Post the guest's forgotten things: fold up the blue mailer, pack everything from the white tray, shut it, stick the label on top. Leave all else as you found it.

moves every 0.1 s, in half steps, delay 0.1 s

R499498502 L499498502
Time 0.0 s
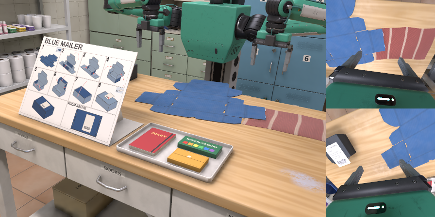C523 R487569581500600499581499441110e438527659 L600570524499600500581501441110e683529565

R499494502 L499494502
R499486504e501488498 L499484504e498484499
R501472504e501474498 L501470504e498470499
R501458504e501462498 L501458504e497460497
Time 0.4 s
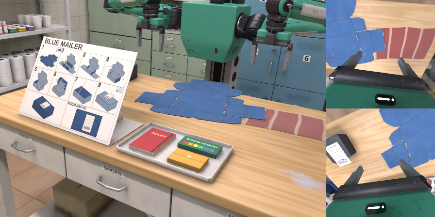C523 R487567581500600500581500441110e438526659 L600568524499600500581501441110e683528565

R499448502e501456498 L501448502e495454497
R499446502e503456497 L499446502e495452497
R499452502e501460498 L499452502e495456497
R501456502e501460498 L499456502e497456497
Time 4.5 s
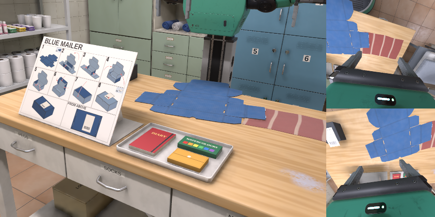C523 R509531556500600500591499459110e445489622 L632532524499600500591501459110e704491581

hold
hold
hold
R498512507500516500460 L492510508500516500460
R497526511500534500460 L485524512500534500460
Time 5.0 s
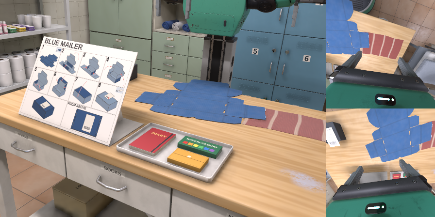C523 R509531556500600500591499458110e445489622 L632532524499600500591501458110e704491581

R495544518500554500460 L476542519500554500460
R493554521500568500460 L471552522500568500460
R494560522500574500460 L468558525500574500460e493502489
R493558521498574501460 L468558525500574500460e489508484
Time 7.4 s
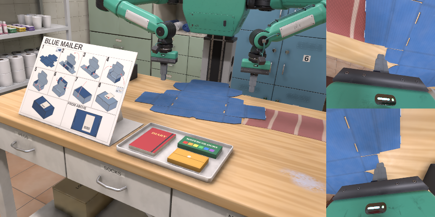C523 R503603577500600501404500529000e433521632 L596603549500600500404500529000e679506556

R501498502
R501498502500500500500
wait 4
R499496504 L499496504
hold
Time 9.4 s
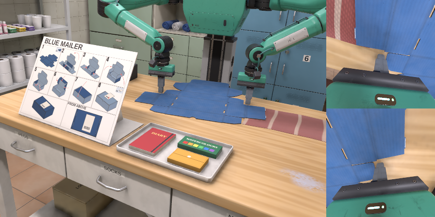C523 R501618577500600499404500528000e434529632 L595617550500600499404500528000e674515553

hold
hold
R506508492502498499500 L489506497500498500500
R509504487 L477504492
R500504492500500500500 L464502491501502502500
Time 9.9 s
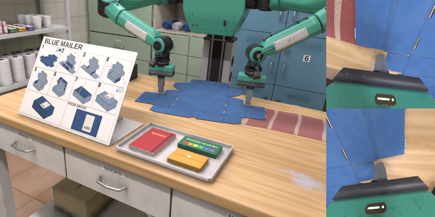C523 R501618577500600500404500528000e435529632 L595617550500600500404501527000e674515553

R481504507500504500500 L458504499501504502500
R450504530498510501500 L438502507500508500500
R427504551500514500500 L412502511501514502500
R420502557500514500500 L404502513501514502500
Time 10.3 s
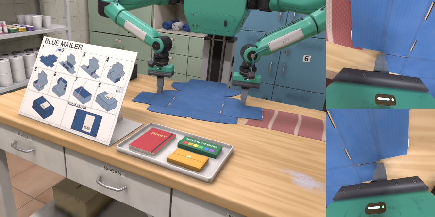C523 R498618578500600500405500530000e432529635 L587617550501600500405500530000e666516549

R429502552500512500500 L415502515501512502500
R452502538502508501500 L439502510500510500500
R469502525502506501500e486492525 L460502507
R485502512 L480504503
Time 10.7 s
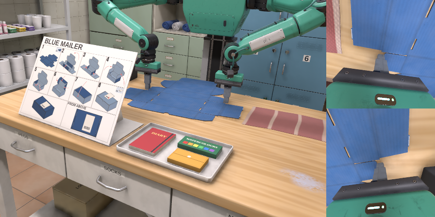C523 R484618588501600499408501538000e423527649 L571617552501600500408501538000e651518544

L490504503499502502500
L495502504
hold
hold
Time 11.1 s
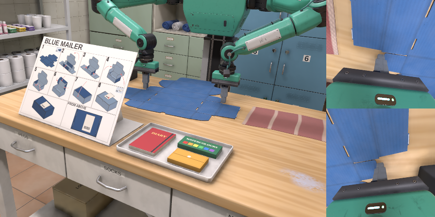C523 R482618589500600500408500539000e423526651 L569617552501600499408501539000e649518544

hold
R496502507500498500500 L491486513501498502500
R494502510 L483474521
R496502509500498500500 L472476528501498502500
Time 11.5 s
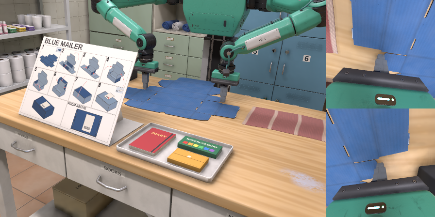C523 R482618590500600500408500538000e422526651 L568616553501600500408501538000e649518544

R500502508 L464492528
L471514522
L481528513
R508502500 L501522502e494510500
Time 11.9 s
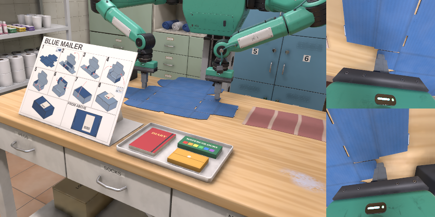C523 R481618591500600500408500538000e422526653 L562616558501600500408501538000e644519543

R512502499
R515502496
R519500495
R519492495
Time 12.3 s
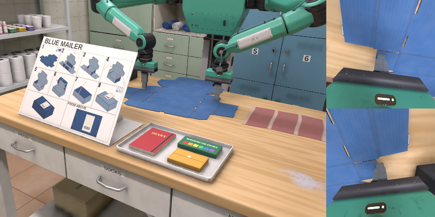C523 R481618591499600500408499538000e422526652 L562617558500600500408500538000e643519543

R519480495
R523466492 L502512501
R526458491
R534454487
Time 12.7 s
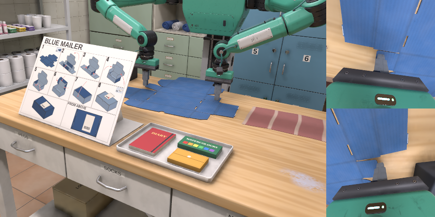C523 R482613591499600500408499538000e422525651 L562617558500600500408501538000e643519543

R543454484
R552462480
R551470480e523488456
R554480479
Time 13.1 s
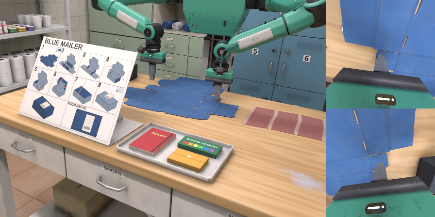C523 R491605587500600500407500538000e424522646 L562617558500600500408500538000e643519543

R556492479500500500500
R554506479
R551516480
R540530487
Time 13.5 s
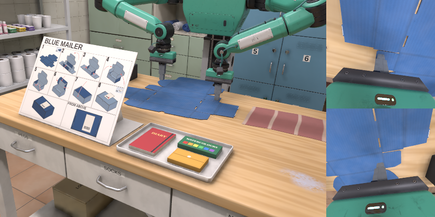C523 R503604583500600500407500538000e430522636 L562617558500600500408500538000e643519543

R527542493 L502510501
R517554495 L506498500
R513556494e519528485 L508486500
R510536497 L508484500
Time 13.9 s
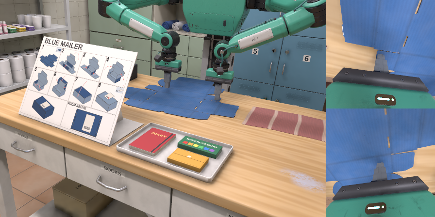C523 R508615580500600501407500538000e436528630 L563616558500600500407500538000e644519543

L504488501
hold
hold
hold
hold
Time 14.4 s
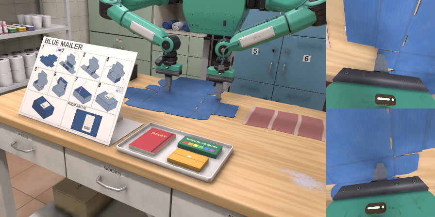C523 R509617580500600500407500538000e437530629 L564615557500600500407500538000e645517543

hold
L502500499
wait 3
L528500490
L553504481
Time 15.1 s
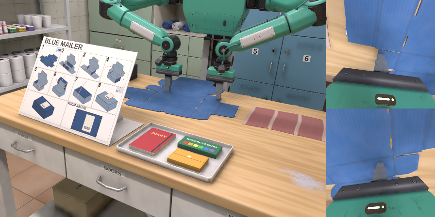C523 R509617580500600500407500538000e437530629 L564615557500600500407500538000e645518543

L546514485
L519520495
L497512503
L486502508
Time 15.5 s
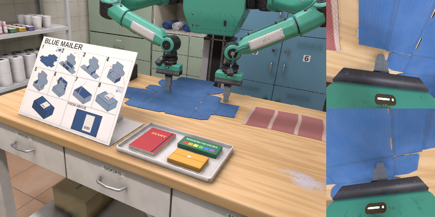C523 R509617580500600500407500538000e437530629 L572617554499600500407500538000e653518545

L482502509
L484500509
L489492505
L493482504
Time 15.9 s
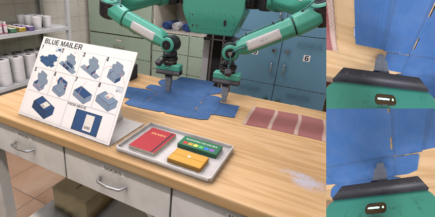C523 R509617580500600500407500538000e437530629 L569617555500600500407500538000e650519544

L493468504
L489460507e489474497
L480458510e482474495
L470458512
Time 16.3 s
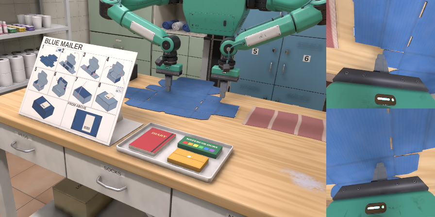C523 R509617580500600500407500538000e437530629 L567612556500600500407500538000e650515544

L461462517
L453468519
L446482523
L444494523
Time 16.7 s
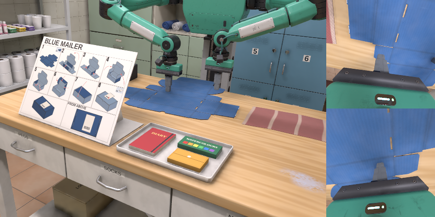C523 R509617580500600500407500538000e437530629 L560604559500600500407500538000e643512542

L444506523
L449516520
L461530517
L475542513e461526500
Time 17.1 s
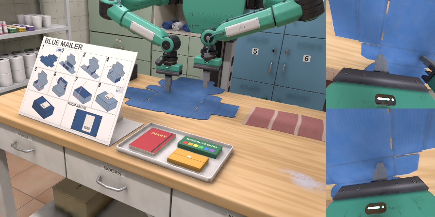C523 R509617580500600500407500538000e437530629 L548605564500600500407500538000e631514541

L484554509e465528501
L486554508e474536503
L493536504e484526502
Le494510502
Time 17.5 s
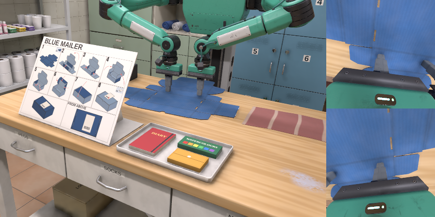C523 R509617580500600500407500538000e437530629 L543616565500600500407500538000e623521541

L500504500
hold
R499496504 L501498502
R494462508 L503464503
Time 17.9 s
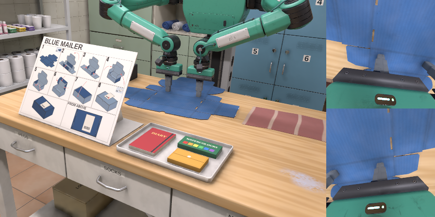C523 R509617580500600500407500538000e437530629 L543617566500600500407500538000e623521542

R488420508 L506424500
R474396497 L508398485
R458402476 L509400464
R436434441e487458512 L506432424e525458501
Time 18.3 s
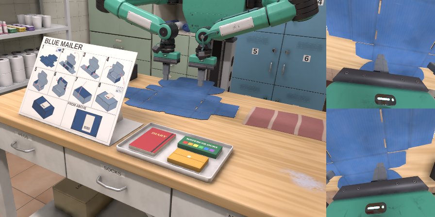C523 R505601580500600500407500538000e433523632 L544601564500600500407500538000e627514541

R418470412e496478501 L503468387e516480500
R403496404e501494498 L498496370e506500500
R397508410 L495508369500498500500e496516499
R395514419 L493512374e483522498
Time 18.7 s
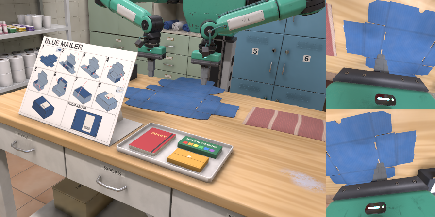C523 R486595562501600501407500538000e432517634 L544595540500600501407499538000e632508541

R395522425e508510492 L494522377e470528498
R407548438e517534485 L497550399e466542497
R425572454e521548480 L502576425e465554501
R457582479 L507580459e471554502
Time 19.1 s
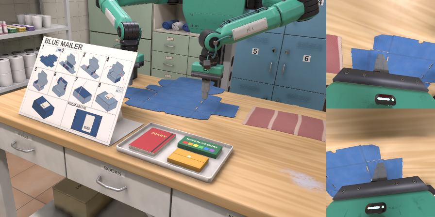C523 R465602548501600500407501538000e433520632 L543602516500600501407499537000e628514541

R482574496 L509572487e478546502
R497556505 L504554501
R502540506 L502540506
R501524504 L501524504
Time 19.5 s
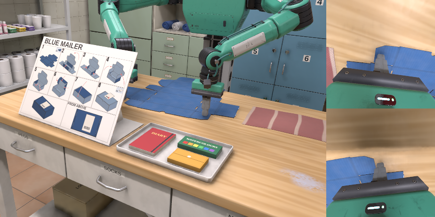C523 R461616546500600500407500538000e436528630 L544616512500600500407499537000e624523542

R502510501500498500500 L501516504
hold
hold
R510506497 L499514504
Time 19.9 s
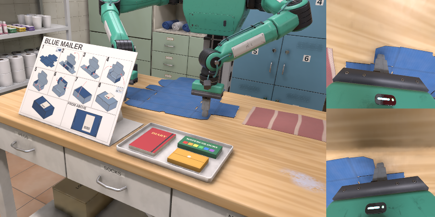C523 R461617546500600500407500537000e436530630 L544616512499600500407499537000e624524542

R517502493 L495512505
R523502492
R519500493
R515492496
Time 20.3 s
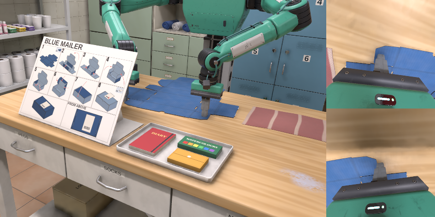C523 R463617545499600500407499537000e437530628 L543616512500600500407500537000e623524542

R515482496
R519468495
R525458493
R534454489
